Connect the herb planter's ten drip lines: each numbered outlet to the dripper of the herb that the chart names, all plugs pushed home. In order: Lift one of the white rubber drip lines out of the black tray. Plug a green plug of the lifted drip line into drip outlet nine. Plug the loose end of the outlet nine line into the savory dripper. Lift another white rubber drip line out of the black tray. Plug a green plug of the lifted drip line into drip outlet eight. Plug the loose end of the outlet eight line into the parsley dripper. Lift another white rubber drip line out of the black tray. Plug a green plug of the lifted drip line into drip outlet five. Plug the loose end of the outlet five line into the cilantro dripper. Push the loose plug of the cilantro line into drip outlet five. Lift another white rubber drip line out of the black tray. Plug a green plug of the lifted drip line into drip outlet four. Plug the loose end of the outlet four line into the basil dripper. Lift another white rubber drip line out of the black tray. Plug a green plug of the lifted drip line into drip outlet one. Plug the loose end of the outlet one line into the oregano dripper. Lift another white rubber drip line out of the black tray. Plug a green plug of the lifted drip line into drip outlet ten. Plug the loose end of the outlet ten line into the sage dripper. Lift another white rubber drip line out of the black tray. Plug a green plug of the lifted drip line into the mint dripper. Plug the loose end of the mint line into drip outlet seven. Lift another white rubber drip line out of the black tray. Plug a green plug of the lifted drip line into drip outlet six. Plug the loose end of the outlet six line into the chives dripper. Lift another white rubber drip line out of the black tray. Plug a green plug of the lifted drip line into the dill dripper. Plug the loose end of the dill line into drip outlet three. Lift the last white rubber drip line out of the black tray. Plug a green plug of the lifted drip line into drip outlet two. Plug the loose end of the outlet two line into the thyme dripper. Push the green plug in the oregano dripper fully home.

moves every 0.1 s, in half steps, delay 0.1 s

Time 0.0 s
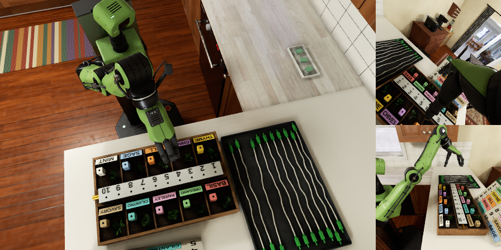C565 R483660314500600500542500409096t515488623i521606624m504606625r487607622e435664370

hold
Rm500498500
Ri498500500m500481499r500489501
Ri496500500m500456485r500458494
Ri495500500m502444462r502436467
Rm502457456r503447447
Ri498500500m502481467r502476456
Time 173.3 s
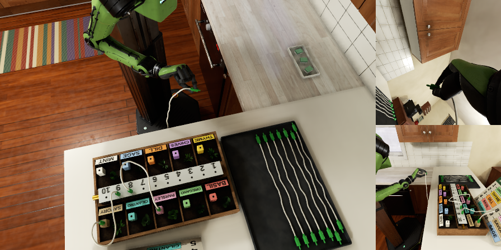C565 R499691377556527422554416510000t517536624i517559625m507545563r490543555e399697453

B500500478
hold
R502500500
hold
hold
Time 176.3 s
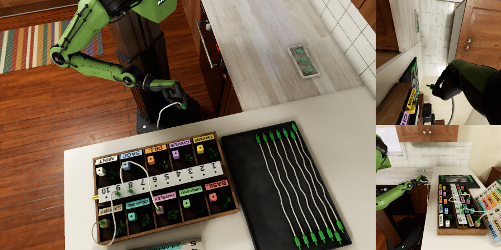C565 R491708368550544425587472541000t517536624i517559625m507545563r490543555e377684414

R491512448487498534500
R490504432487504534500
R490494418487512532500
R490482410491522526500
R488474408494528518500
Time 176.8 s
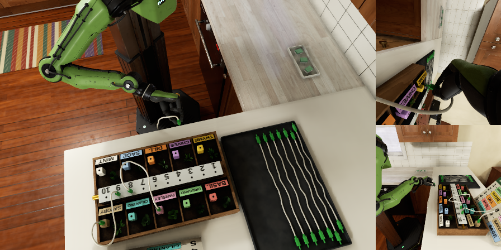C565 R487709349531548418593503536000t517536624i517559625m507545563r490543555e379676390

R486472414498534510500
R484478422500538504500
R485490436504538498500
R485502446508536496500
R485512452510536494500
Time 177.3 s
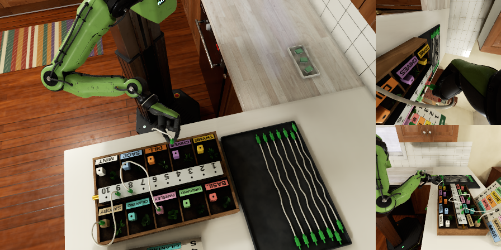C565 R481705330502551414600505505000t517536624i517559625m507545563r490543555e385677382

R487514454512534492500
R491512452512534492500
R493508450510536494500
R493506446510536494500
R495502442510534492500
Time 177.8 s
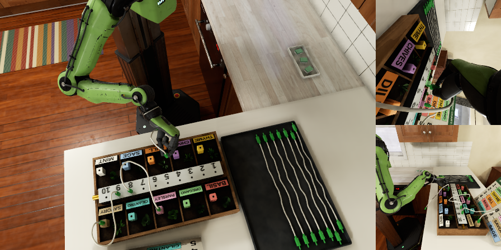C565 R477708317479560423596500474000t517536624i517559625m507545563r490543555e395688383

R497504436510534492500
R498510434510532494500
R500522434510526496500
R505532440508518496500
R505532458
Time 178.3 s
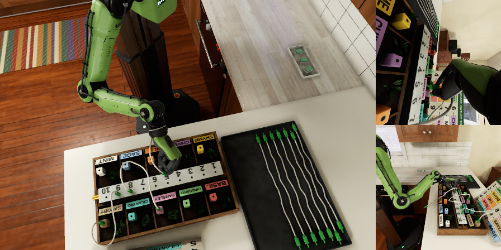C565 R476714301465568436586498450000t517536624i517559625m507545563r490543555e410694380

R503524474502502498500
R500512488
hold
hold
hold
hold
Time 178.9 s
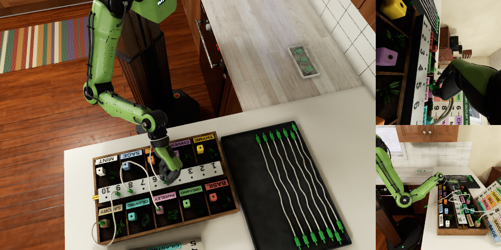C565 R477717298465569437586497449000t517536624i517559625m507545563r490543555e413695379

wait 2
R502504500
R502508500
R502510500
R502508500500498500500
R500508502
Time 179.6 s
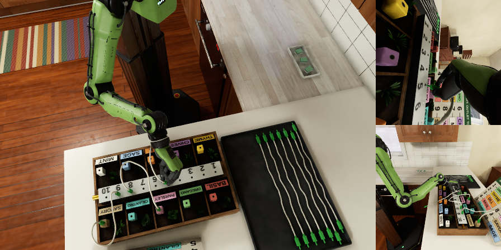C565 R477719297465569437586497450000t517536624i517559625m507545563r490543555e413695380

R500508502502500500500
R502506502
R502506500
hold
hold
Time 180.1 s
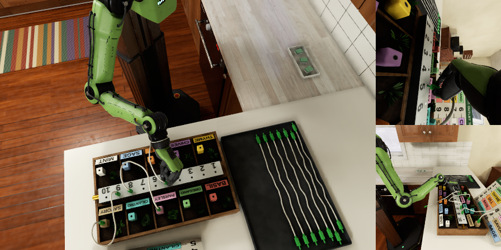C565 R477720297465570438586498450000t517536624i517559625m507545563r490543555e413696380

hold
hold
R500502502500498500500t502514495i501486495
Rt502512496i501488496
R502502504500498502500t502511496i501490496
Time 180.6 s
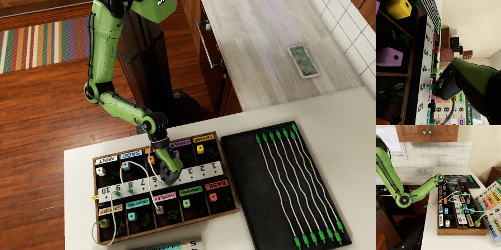C565 R477720298466570437587498450000t517536624i516559625m507545563r490543555e413696381

R506502506502498504500t501510497i501490497
R508502506504502502500t501509497i501491497
R506502504506506500500
R504504500508512496500i501491497
R504502498510514494500t502508498
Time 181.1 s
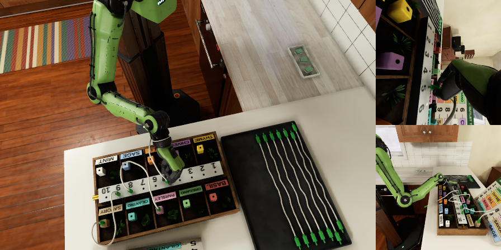C565 R478721299463572441585500447001t516536624i516559625m507545563r490543555e416697380

R502502498508510496500i501492498
hold
hold
hold
Ri501492497
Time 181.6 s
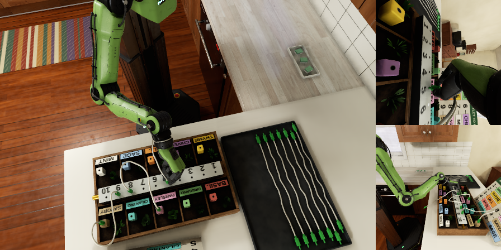C565 R478721299462574445582500443001t516536624i516560625m507545563r490543555e418697380

Rt502507498
hold
hold
R498504500t502511497i502490497r500500501
R496508500t503520492i504481492m500500501r500499502
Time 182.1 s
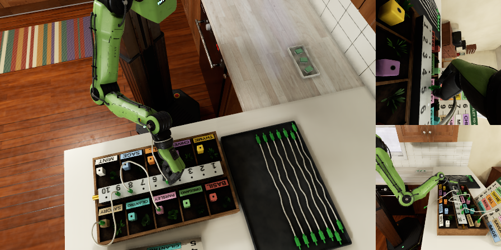C565 R478721299462574445582500443001t516536624i516559625m507545563r490543555e418697380

R496510498t504529487i506472487
R496512498i505471486r500500501
R496514498m500500499r500501499
R496516498t504528487
R496516498502500500500
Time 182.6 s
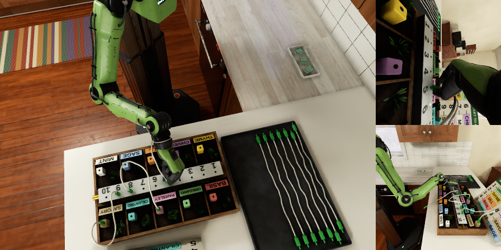C565 R478722299463574444583499444000t515537624i516559625m507545563r490543556e417697380

hold
hold
hold
hold
hold
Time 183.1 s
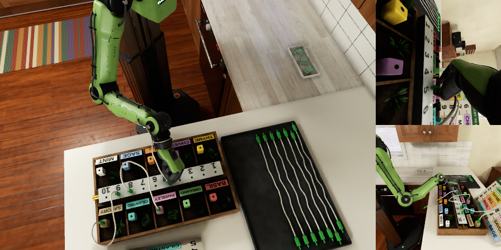C565 R478722299463574444583499444000t515538624i516559625m507545563r490543556e417697381

hold
hold
R494512498
hold
R494516498
